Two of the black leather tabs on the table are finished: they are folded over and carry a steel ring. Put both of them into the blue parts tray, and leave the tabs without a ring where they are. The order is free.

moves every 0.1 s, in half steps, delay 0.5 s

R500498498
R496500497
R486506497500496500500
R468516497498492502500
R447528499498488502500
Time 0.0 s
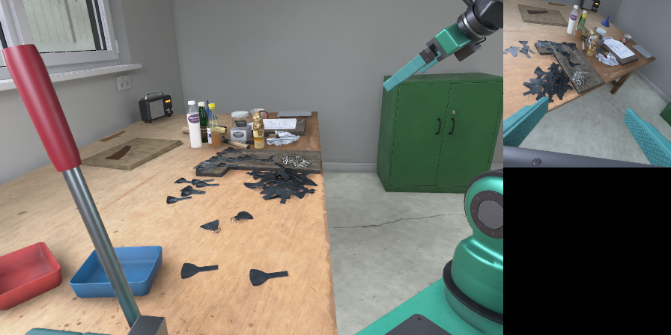C521 R593525458465559573580478556128e622464303

R427540499496480501500
R411550498494472501500
R406556499494468501500
R404556498493464503497
R406554499491462502500
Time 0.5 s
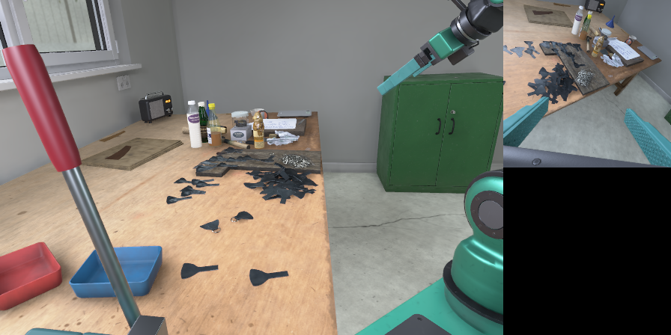C521 R586529458461559570577479560128e622462306

R414550500492464500486
R418550499494464501500
R421548498494462501485
R420550500492462498500
R425548499493464496482
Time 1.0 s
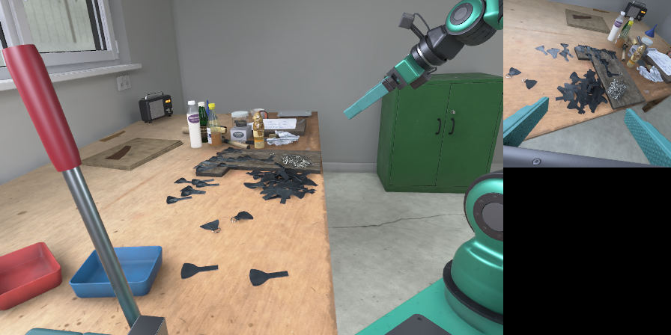C521 R559545458441563550553485583114e620453330

R427548497495464497500
R423552498494462499484
R423554498493462496500
R425554499493464496490
R421558496495464497500
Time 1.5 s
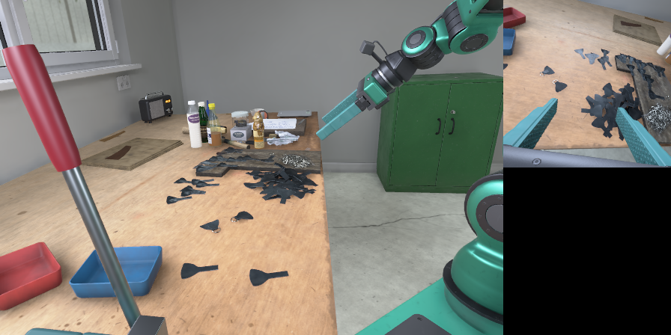C521 R540557458431567526526489596081e606448362

R419562497497464495500
R417564495497466495500
R420566493497468495500
R422568494497470495500
R426564493499476496500
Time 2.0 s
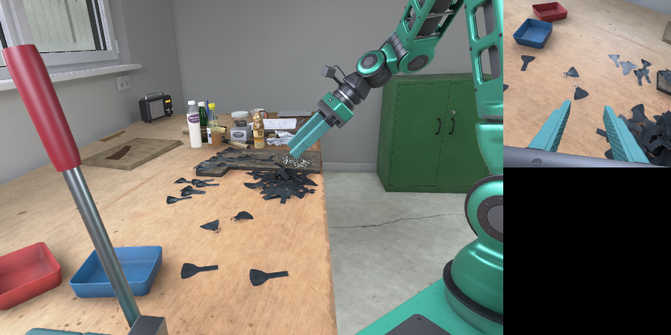C521 R516574458430571495488496599055e587455392

R440556494498484498500
R451548492500488498500
R468532495
R481520494
R492510498
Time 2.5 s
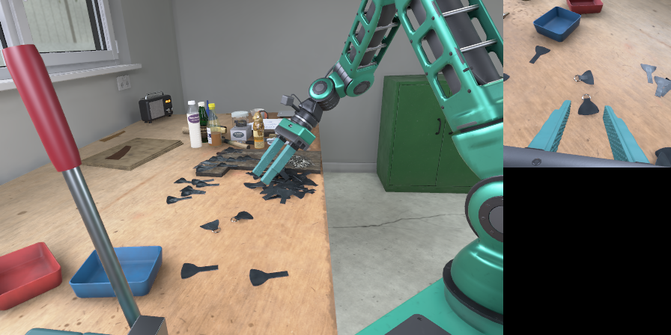C521 R498590457437574476464499593055e569468412

hold
hold
hold
hold
hold
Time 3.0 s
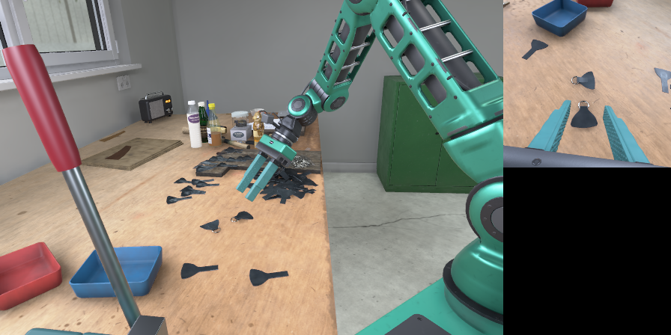C521 R489599456439574472459500591055e562474417

R503496496
hold
R503496496
hold
hold
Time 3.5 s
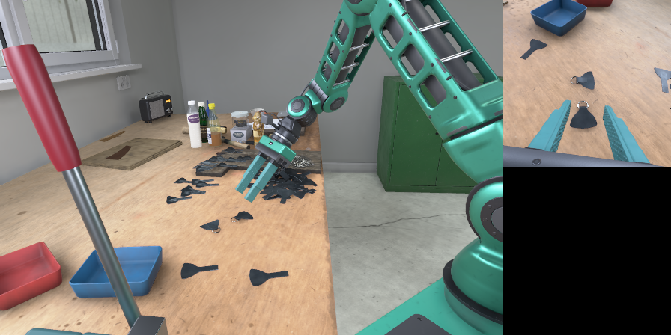C521 R489599456439574473459500591055e562474417

R493506494
R486516491
R478528487e463540529
R477534485e459544532
R478536487e462544533
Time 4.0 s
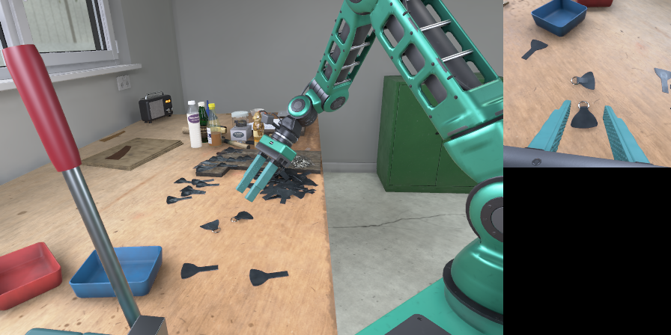C521 R489599456439574473459500591055e563474417

R484530488500500500500e469542532
R489528494
R495522495500500500500
R498514498
R500508498
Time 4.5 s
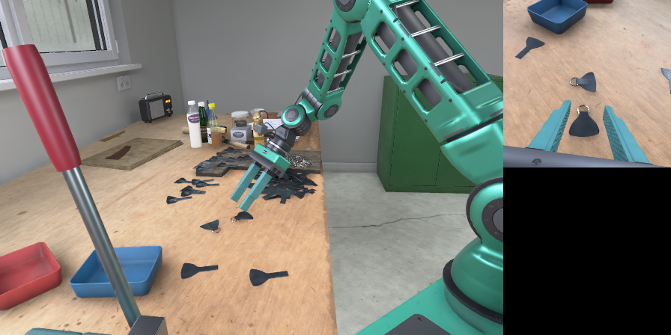C521 R484606453439574472459500591055e557478419

hold
hold
R500498498500500500460
R500498498500500500460
R500498498500500500460
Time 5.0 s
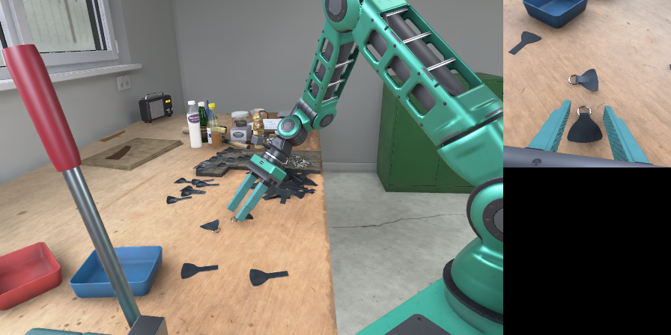C521 R482612452439574472459500591055e554481421

hold
hold
R502498498500500500475
hold
hold
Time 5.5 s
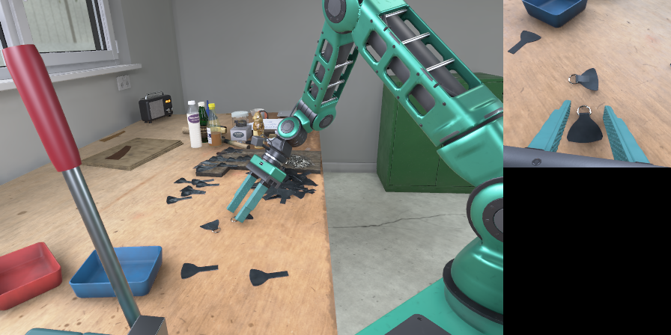C521 R482612452439574472459500591055e554481421

hold
hold
hold
hold
R500490498
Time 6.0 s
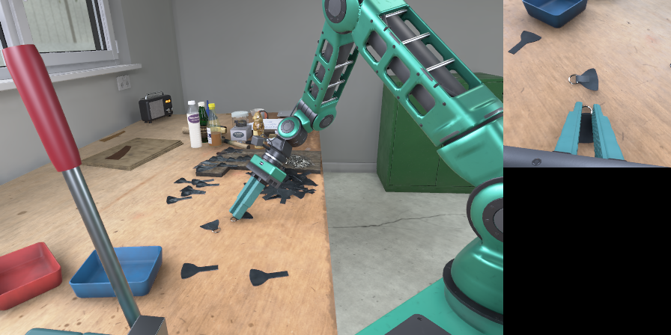C521 R482612452439574472459500591017e554481421

R500478498
R497458495
R492444490
R479432473500502500500
R464430458500504502500
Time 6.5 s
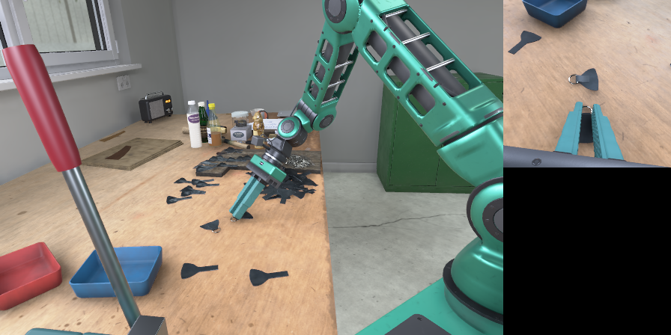C521 R482612452439574472459501591017e554481421

R449434440500506502500
R440450434500508500500e481484455
R430462426502510500500e473490455
R427472421500510502500e472494459
R427480419500512502500
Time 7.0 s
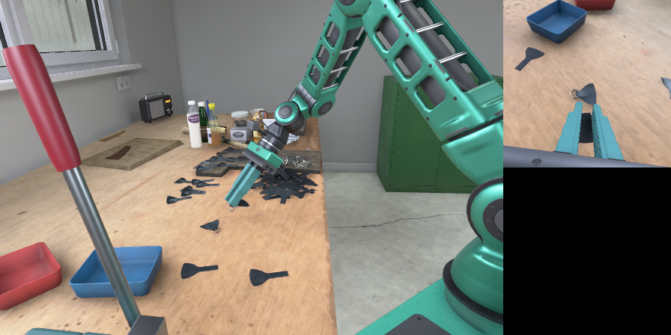C521 R477597448438574473460500592017e558472412

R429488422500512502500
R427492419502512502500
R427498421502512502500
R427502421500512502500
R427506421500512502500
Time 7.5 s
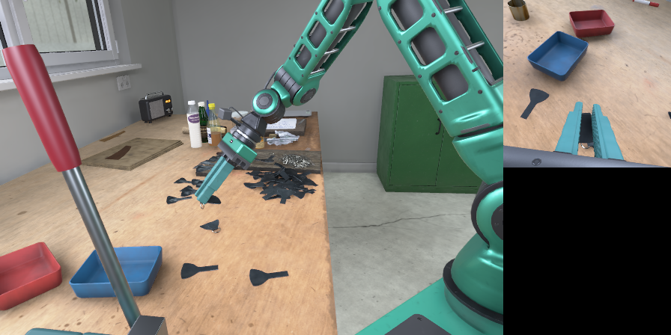C521 R458588427435573479469501595017e557465396

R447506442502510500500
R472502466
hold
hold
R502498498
